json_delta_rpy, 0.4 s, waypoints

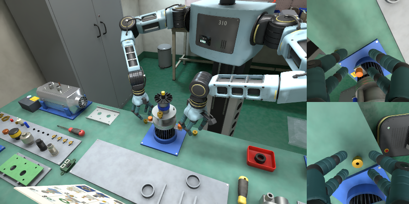R 425 -184 56, 1 8 -100, -99 10 0, 34, tips 19 -25 131, 19 26 131, -19 26 131, -19 -25 131. L 398 125 155, -1 -10 -100, 98 -20 1, 34, tips 18 25 131, 19 -25 131, -19 -25 131, -19 26 132. Base. Camera 825 423 693, -49 -62 -61, -75 66 -8

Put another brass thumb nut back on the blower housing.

{"right": {"position": {"x": 0.0, "y": 0.0, "z": -0.1}, "rotation": {"roll": 0.0, "pitch": -0.1, "yaw": 0.0}, "thumb": {"thumb_x": 0.0, "thumb_y": -0.2, "thumb_z": 0.0}, "index": {"index_x": 0.0, "index_y": 0.3, "index_z": 0.1}, "middle": {"middle_x": 0.0, "middle_y": 0.5, "middle_z": 0.5}, "ring": {"ring_x": 0.0, "ring_y": -0.4, "ring_z": 0.1}}, "left": {"position": {"x": -93.5, "y": -28.7, "z": -97.0}, "rotation": {"roll": 0.9, "pitch": 0.0, "yaw": 25.1}, "grip": 0.31, "thumb": {"thumb_x": 0.0, "thumb_y": 0.2, "thumb_z": 0.0}, "index": {"index_x": 0.0, "index_y": -0.3, "index_z": 0.1}, "middle": {"middle_x": 0.0, "middle_y": -0.6, "middle_z": -0.1}, "ring": {"ring_x": 0.0, "ring_y": -0.1, "ring_z": 0.1}}, "base": {"forward": -0.2, "left": 0.0, "turn_left": 0.0}}
